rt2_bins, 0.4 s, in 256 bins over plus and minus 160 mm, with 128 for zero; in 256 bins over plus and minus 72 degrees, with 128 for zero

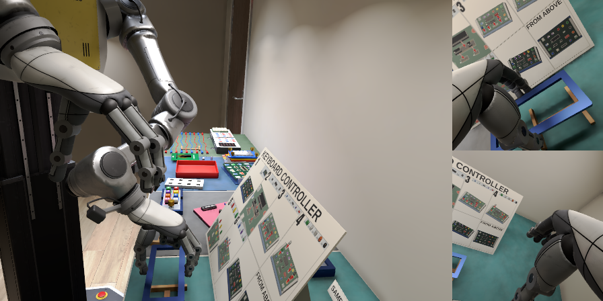R 626 -261 342, 4 2 -100, 91 41 5, 104, tips 9 -10 133, 25 112 135, 7 113 135, -11 113 131. L 568 -94 74, 2 1 -100, -77 -64 -2, 70, tips 11 -7 134, 26 -93 136, 7 -93 135, -11 -45 62. Base. Camera 927 -482 480, -50 82 -28, 84 53 6

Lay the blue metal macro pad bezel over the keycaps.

0 128 128 128 128 128 128 0 128 128 128 128 128 128 128 128 128 128 128 128 80 179 139 129 126 128 119 128 128 128 128 128 128 128 128 128 128 128 128 128 128 128
